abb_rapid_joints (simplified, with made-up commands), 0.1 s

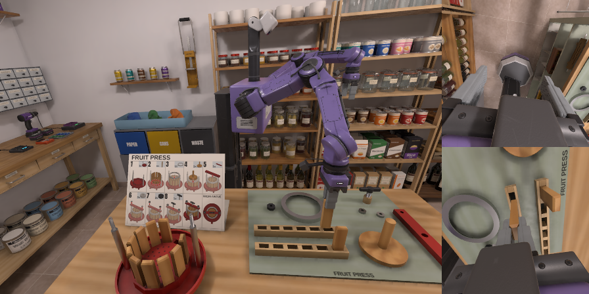R joints 120 -4 -55 102 79 -65 -75, 408 -529 157, 0 -1 -100, 22 -97 1, 13. L joints 130 38 60 85 -24 -110 87, 545 215 368, 0 0 -100, 22 -98 0, 94. Torso joints 837. Base. Camera 291 -1161 625, -34 85 -40, 94 34 -7
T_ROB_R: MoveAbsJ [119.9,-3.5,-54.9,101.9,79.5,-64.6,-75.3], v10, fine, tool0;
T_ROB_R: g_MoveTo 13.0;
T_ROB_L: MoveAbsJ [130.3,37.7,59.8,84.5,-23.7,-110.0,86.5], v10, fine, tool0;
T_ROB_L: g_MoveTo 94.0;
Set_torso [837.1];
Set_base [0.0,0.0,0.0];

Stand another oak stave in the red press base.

T_ROB_R: MoveAbsJ [123.8,-1.1,-60.1,106.8,78.4,-66.7,-79.3], v300, fine, tool0;
T_ROB_R: g_MoveTo 0.0;
T_ROB_L: MoveAbsJ [130.3,37.5,59.8,84.4,-23.6,-110.0,86.6], v20, fine, tool0;
